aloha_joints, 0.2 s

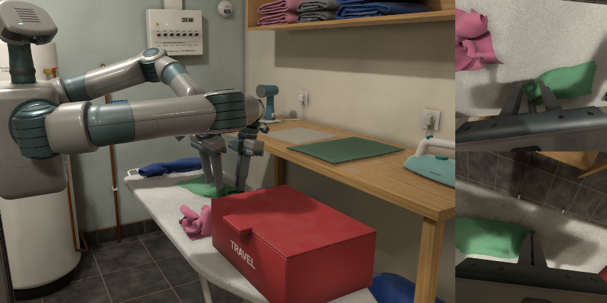R joints 96 25 -102 81 -75 87 45, 653 -141 911, -17 1 -99, 15 -99 -3, 3. L joints 109 -9 -109 88 -81 77 -77, 555 -150 945, 20 12 -97, -17 98 9, 45. Torso joints 665. Base. Camera 38 -1261 1369, 44 86 -25, 89 -46 -2
[1.905, -0.161, -1.911, 1.534, -1.410, 1.337, -1.350, 0.35, 1.678, 0.438, -1.786, 1.406, -1.310, 1.514, 0.780, 0.02, 0.665, 0.000, 0.000, 0.000]

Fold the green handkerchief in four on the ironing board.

[1.905, -0.161, -1.911, 1.534, -1.410, 1.337, -1.351, 0.35, 1.673, 0.446, -1.785, 1.412, -1.316, 1.503, 0.774, 0.03, 0.665, 0.000, 0.000, 0.000]
